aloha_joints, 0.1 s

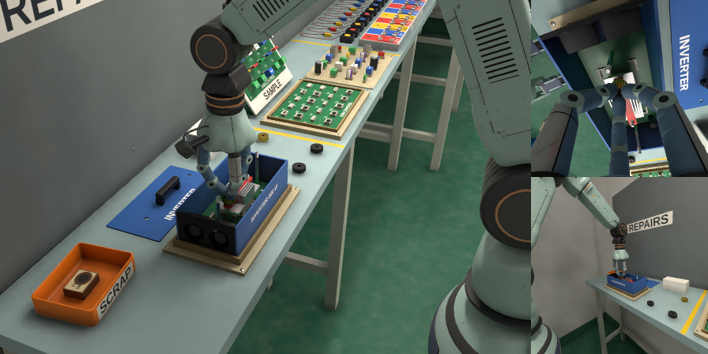R joints -1 8 112 0 49 48, 407 7 85, 0 0 -100, 68 -73 0, 6, tips 0 -12 147, 9 6 147, -10 5 147. Torso joints 148. Base. Camera 48 700 613, 33 -77 -54, -92 -39 0
[-0.014, 0.137, 1.951, 0.000, 0.855, 0.837, 0.05, 0.000, -0.012, 0.147, 0.009, 0.006, 0.147, -0.010, 0.005, 0.147, 0.148, 0.000, 0.000, 0.000]

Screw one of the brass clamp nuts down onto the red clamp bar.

[-0.015, 0.115, 1.939, -0.002, 0.890, 0.846, 0.20, 0.000, -0.022, 0.149, 0.019, 0.013, 0.150, -0.021, 0.011, 0.150, 0.148, 0.000, 0.000, 0.000]
